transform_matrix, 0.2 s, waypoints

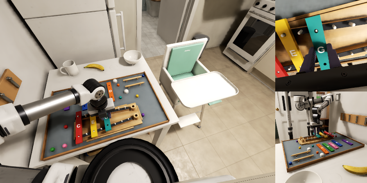R 543 112 79, 0 0 -100, 17 -99 0, 27. Base. Camera 245 -11 646, 61 -9 -79, -14 -99 0
matrix: 0.986 0.166 -0.004 0.543 0.166 -0.986 0.003 0.112 -0.004 -0.003 -1.000 0.079; gripper: 0.027
base: 0.000 0.000 0.000

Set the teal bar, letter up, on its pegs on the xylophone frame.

matrix: 0.986 0.166 -0.004 0.543 0.166 -0.986 0.002 0.111 -0.003 -0.003 -1.000 0.071; gripper: 0.000
